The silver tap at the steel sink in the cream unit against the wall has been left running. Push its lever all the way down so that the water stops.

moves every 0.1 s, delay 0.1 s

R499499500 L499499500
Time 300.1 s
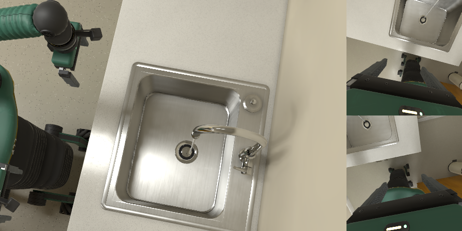C576 R390769267500600500484500401110e314721268 L432759355500600500484500401110e363728361

B505502500
B516507500
B530514500
B540519500
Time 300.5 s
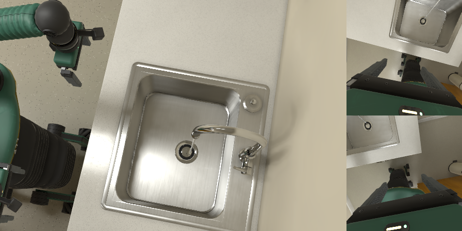C576 R393768267501600500484500401110e318721269 L435758356501600500484500401110e367728362

B545521500
B544520499
B536516499
B523510500
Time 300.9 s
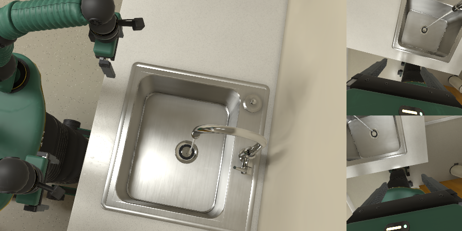C576 R416769275499600500484500401110e338721275 L459760363499600500484500401110e387728368

hold
hold
hold
hold
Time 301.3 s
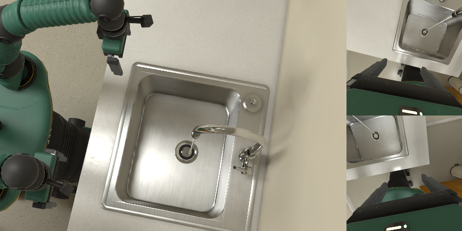C576 R418769275500600500484500401110e343721277 L461759363500600500484500401110e392728369

hold
hold
hold
hold
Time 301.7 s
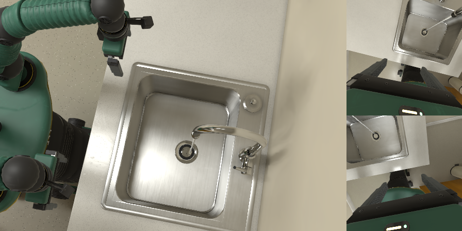C576 R419769275500600500484500401110e344721276 L462760363500600500484500401110e393728369

hold
hold
R508503500500499497493
R517508500500498494480
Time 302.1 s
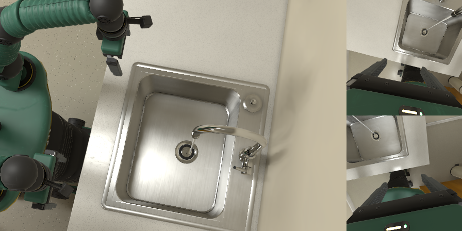C576 R419769275500600500484500401110e344721277 L461759363500600500484500401110e393728369

R528514501501498490500
R537518501501497486480
R544521501501496484500
R548523502501496482480
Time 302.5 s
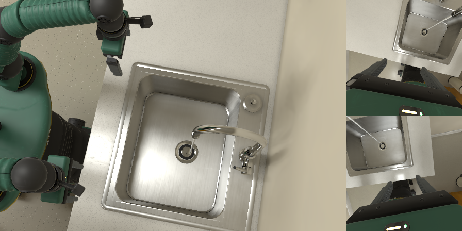C576 R433776275516599501489503401073e345721276 L461759363500600500484500401110e393728369

R550523502501496481500
R551522502500496480480
R551521503500496480500
R551521504501495481480
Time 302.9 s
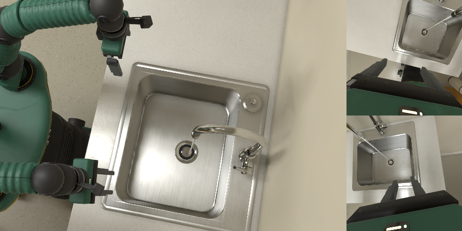C576 R455787276540592503496506400039e348721276 L461759363500600500484500401110e393728369

R551520504501495481500
R551520504501496480483
R551518504501496480500
R551517505501496480492
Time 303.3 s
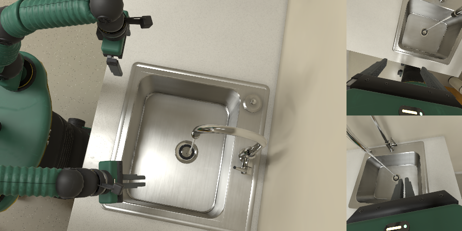C576 R477796278562578508504507400006e357722275 L461759363500600500484500401110e393728369

R548516505501496481500
R544515504501496483500
R541514504500497485500
R539511504500497485500
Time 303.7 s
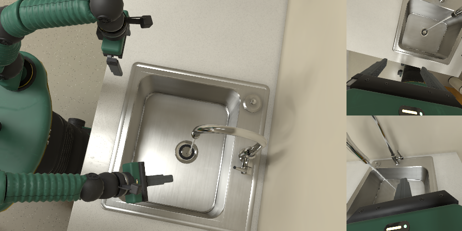C576 R499805280579560514513506401000e376728265 L461759363500600500484500401110e392728369

R539508505501497485500
R544505505502497483500
R548507508502496481500
R547507509502496481500
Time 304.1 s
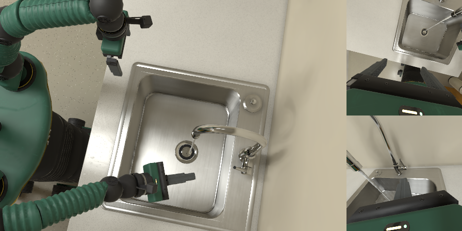C576 R515810283588544517518503402000e388740248 L461759363500600500484500401110e392728370

R543506508502496483500
R533503508501497486500
R523501506501498490500
R512499504501499494500
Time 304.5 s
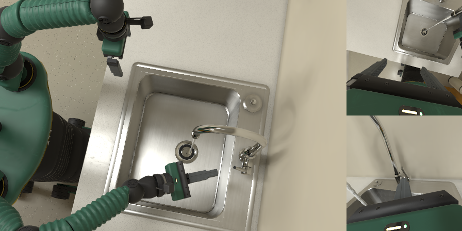C576 R532813286594524522523501403000e403764236 L461759363500600500484500401110e392728369

hold
hold
hold
hold
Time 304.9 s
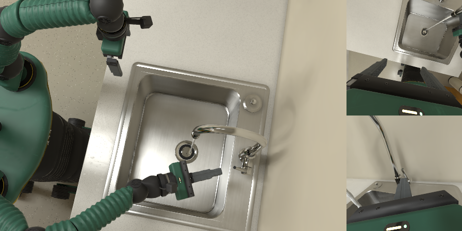C576 R534813286595521523523501403000e406770235 L461759363500600500484500401110e392728369

hold
hold
R498497501
hold
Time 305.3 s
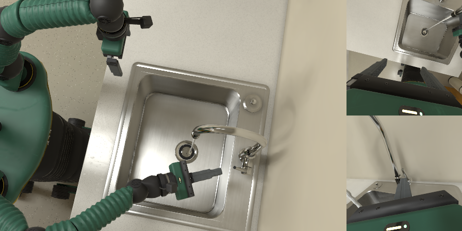C576 R534813286595521523523501403000e406770235 L461759363500600500484500401110e392728370

R499497500
hold
hold
R506499503500499500500
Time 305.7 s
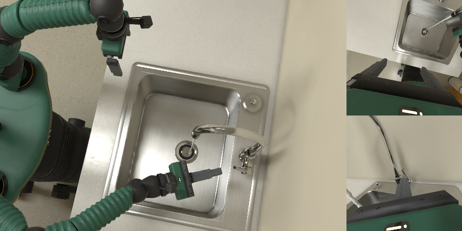C576 R534812286595521523523501403000e406770235 L461759363500600500484500401110e392728369

R513500505
R517501505
R517501503
R515500501
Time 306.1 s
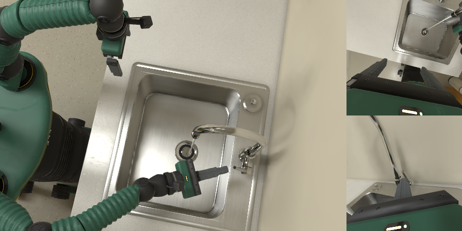C576 R540813288595521524524501403000e409772238 L461759363500600500484500401110e392728369

R512498500
R512496499
R514494497
R517493497
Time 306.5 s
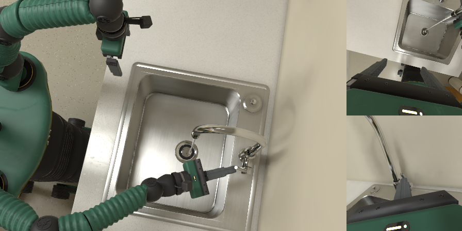C576 R546813288595521524525501403000e412775242 L461759363500600500484500401110e392728369

R517495497
R516496497
R516497497
R515498498
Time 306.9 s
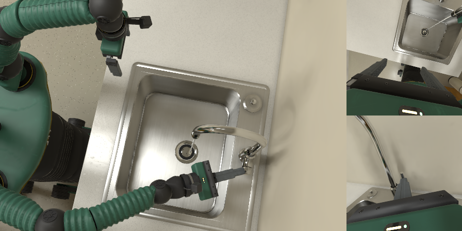C576 R552811286595521525525501403000e415778247 L461759363500600500484500401110e392728369

R513498498
R511499499
R511499499
hold
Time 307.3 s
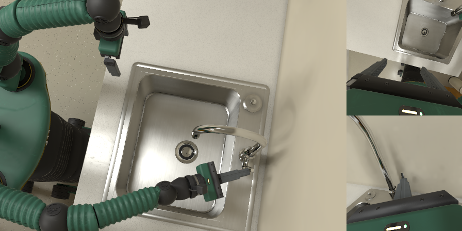C576 R555810286594521525526501403000e417781251 L460759363500600500484500401110e392728369

R511499498
hold
hold
R504499499
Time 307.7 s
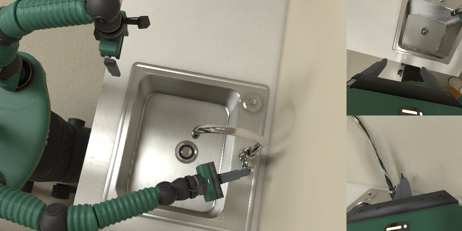C576 R555810286594521525526501403000e417781251 L460759363500600500484500401110e393728369

R495498499
R481496499
R465492499500500499525e481480471
R455487495e475477467
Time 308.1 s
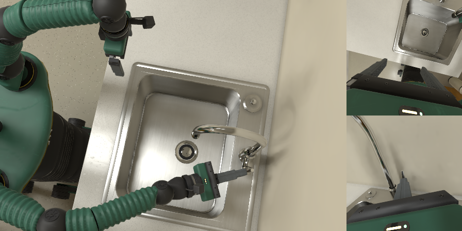C576 R549810286595521524524500403000e413775243 L462760363499600500484500401110e393728370

R453486492500500500540e472476469
R455486489500500500540
R457486488500499500540
R460485488500499500540
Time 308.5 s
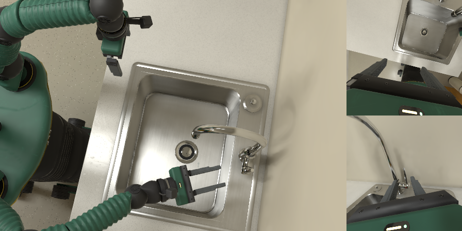C576 R532805282595520523524500403049e403767233 L461759363500600500484500401110e392728369

R464485489500500500540
R472488490499500500539
R480491493
R490495496
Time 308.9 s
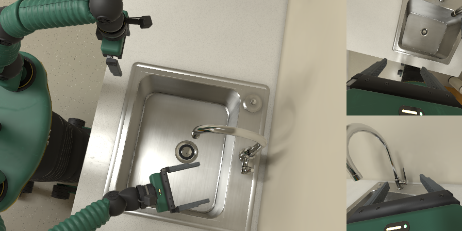C576 R519800277595521523524500403107e391758226 L461759363500600500484500401110e392728370

R496497499
hold
hold
hold
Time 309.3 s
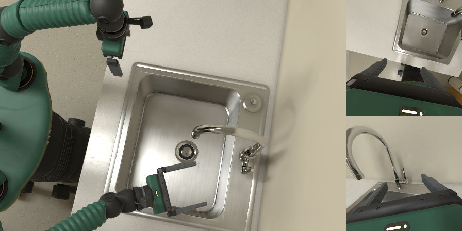C576 R517800276595521524524500403110e388757225 L461759363500600500484500401110e392728369

hold
hold
hold
hold
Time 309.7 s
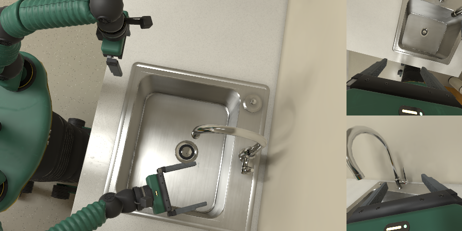C576 R517800276595521524524500403110e388757225 L461759363500600500484500401110e392728369

hold
hold
hold
hold
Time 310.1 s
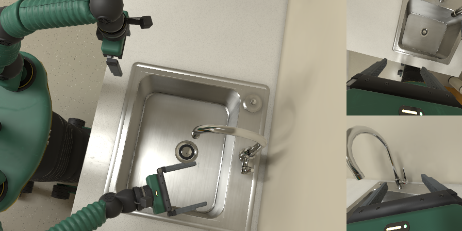C576 R517800276595521524524500403110e388757225 L461759363500600500484500401110e392728369

hold
hold
hold
hold
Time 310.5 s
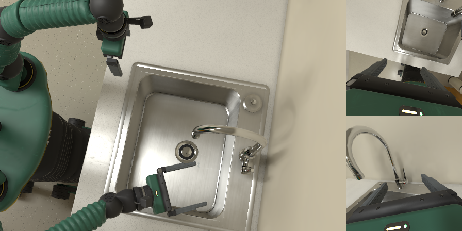C576 R517800276595521524524500403110e388757225 L461759363500600500484500401110e392728369

done
